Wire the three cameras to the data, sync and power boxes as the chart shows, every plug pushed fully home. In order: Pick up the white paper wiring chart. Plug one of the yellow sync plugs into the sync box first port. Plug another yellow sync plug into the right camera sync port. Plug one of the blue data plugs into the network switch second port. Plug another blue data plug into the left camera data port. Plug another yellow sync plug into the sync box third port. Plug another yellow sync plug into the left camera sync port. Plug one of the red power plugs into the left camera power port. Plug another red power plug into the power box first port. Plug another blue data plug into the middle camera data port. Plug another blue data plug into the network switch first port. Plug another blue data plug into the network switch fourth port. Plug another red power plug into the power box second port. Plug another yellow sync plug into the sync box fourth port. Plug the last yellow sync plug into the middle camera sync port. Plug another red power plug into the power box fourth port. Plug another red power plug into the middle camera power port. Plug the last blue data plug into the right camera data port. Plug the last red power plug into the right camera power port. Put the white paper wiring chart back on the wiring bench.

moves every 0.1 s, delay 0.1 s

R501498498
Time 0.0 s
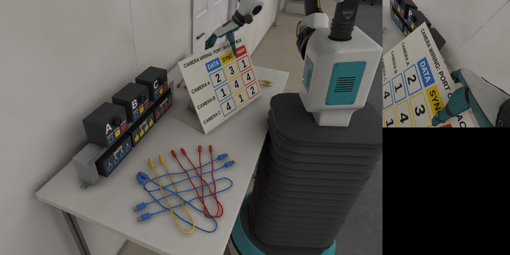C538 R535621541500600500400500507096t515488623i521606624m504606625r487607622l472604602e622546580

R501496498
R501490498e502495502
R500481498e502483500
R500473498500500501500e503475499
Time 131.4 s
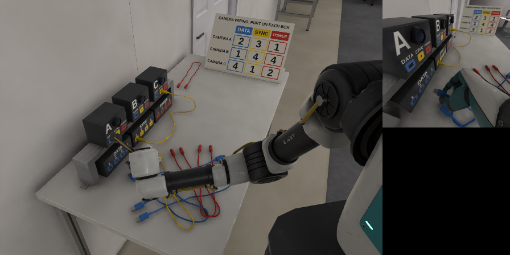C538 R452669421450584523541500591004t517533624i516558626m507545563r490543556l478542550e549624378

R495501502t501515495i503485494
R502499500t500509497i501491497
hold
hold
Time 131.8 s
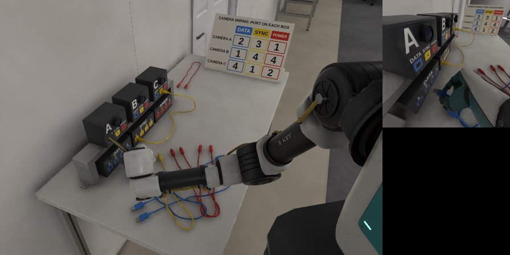C538 R451669421450584523541500591004t517533624i516558625m507545563r490543556l478542550e547624377

hold
hold
hold
hold
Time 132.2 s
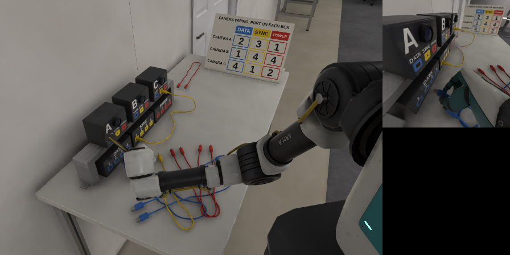C538 R451669421450584523541500591004t517533624i516558625m507545563r490543556l478542550e547624377

hold
R499499501503499501500
R495499502505498501500
R493499503504498501500
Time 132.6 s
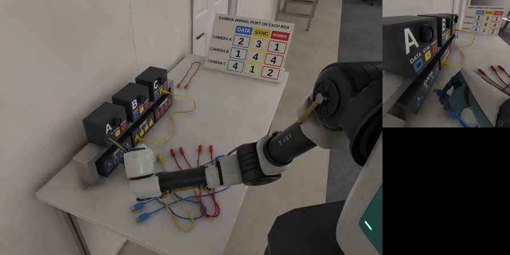C538 R449669422449583525540497592004t516533624i516558625m507545563r490543556l478542550e546624376

R493498503
R495498503
R498498502
R499498501
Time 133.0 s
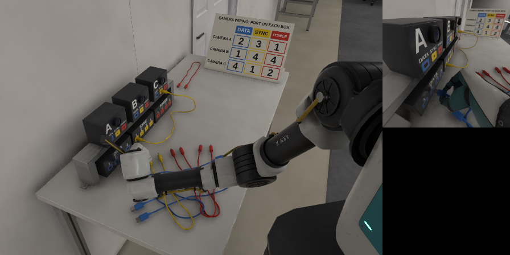C538 R446669423449582525539496592004t516533624i516558625m507545563r490543556l478542550e544624375

R499498502
R498498502
R499498502
R500498501
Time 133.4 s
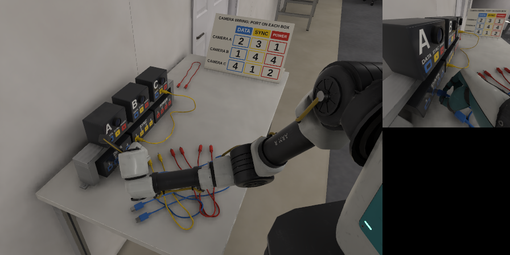C538 R445669424449582525539496592004t516533624i516558625m507545563r490543556l478542550e542623375

hold
Rt501510497i502490497
Rt501512496i502488496
Rt501514496i502486495
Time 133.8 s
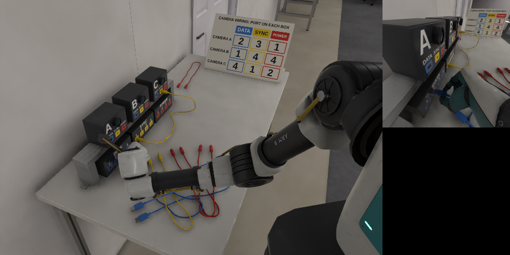C538 R445669424449582525539496592003t516534624i516558625m507545563r490543556l478542550e542623375

Rt501515495i502484494
Rt502521492i504479491m500500501l500500501
R501499500t504533485i507467483r500500501
R500499500t505538480i508462477
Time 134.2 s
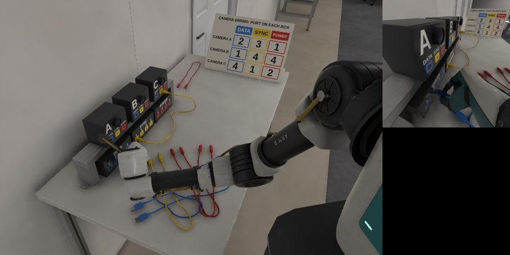C538 R445669424449582525539496592002t516535624i517558625m507545563r490543556l478542551e542623375

R499498500
R498498500t506538480i508462477m500500499r500500499
R498498500
R497498500
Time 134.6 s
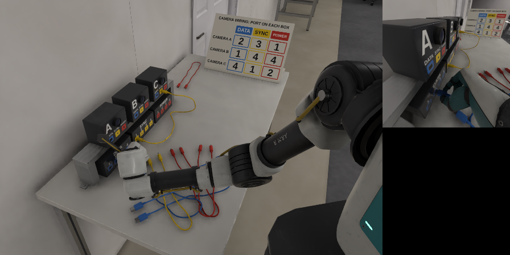C538 R444669424449582525539496592002t515535624i516558625m507545563r490543556l478542551e541623374

R497498501
R497498501
R496498501
R495498501
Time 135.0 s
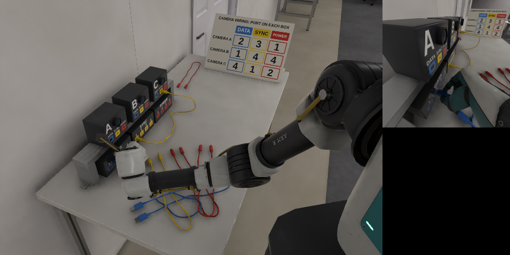C538 R443669425449582525539496592001t514536623i516558625m507545563r490543556l478542551e539623374

R495498501
R495497501
R495497501
hold
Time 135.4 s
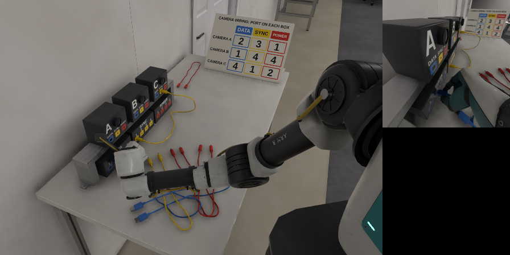C538 R443669425449582525540496592001t514536623i516559625m507545563r490543556l478542551e538623374

hold
hold
R495498501
hold
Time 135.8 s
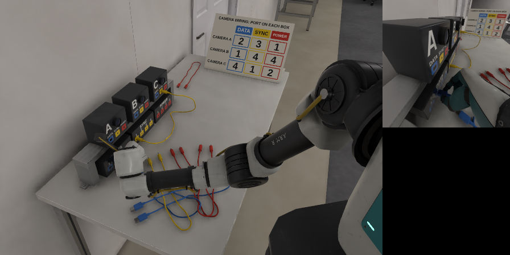C538 R442669425449582525540496592001t514536623i516559625m507545563r490543556l478542551e538622374

R495497501
Rt509536480i509461476
hold
hold
R499498500
